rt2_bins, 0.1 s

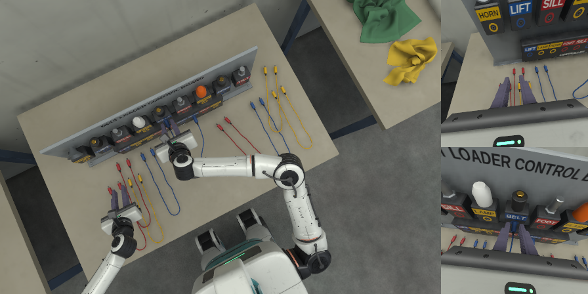R 659 -12 229, 71 0 -71, -1 -100 0, 25. L 535 270 154, 71 0 -71, -1 -100 0, 26. Base. Camera 390 -86 1284, 10 -6 -99, -46 -89 0

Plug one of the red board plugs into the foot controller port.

0 117 128 134 128 128 128 204 133 125 120 128 128 126 202 128 128 128
